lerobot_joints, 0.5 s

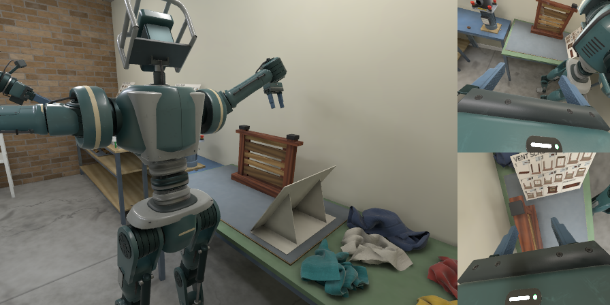R joints 42 138 -53 82 -73 110 -47, 39 -665 529, -38 -1 -93, -1 100 0, 68. L joints 96 83 -74 106 150 -83 -61, 362 258 531, -3 -86 -51, -100 4 -1, 110. Torso joints 481. Base. Camera -739 387 620, 71 -65 -26, -67 -74 3
{"right_j1.pos": 42.0, "right_j2.pos": 138.3, "right_j3.pos": -53.4, "right_j4.pos": 82.4, "right_j5.pos": -72.8, "right_j6.pos": 110.0, "right_j7.pos": -47.5, "right_grip.pos": 62, "left_j1.pos": 96.3, "left_j2.pos": 82.8, "left_j3.pos": -74.2, "left_j4.pos": 105.9, "left_j5.pos": 150.2, "left_j6.pos": -83.1, "left_j7.pos": -60.9, "left_grip.pos": 100, "t1.pos": 481.3, "forward.pos": 0.0, "left.pos": 0.0, "turn_left.pos": 0.0}

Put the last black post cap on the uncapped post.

{"done": true}
